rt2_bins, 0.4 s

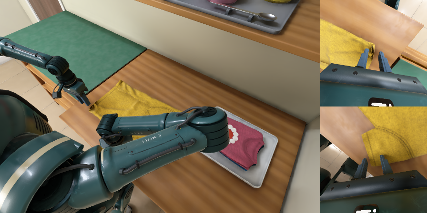R 235 -165 833, 1 1 -100, 76 -65 0, 37. L 357 120 863, -1 -17 -99, 2 98 -17, 29. Base. Camera 73 -424 1492, 53 26 -81, 43 -90 -1

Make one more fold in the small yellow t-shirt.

0 125 126 123 128 128 131 170 127 127 122 128 126 106 187 128 128 128
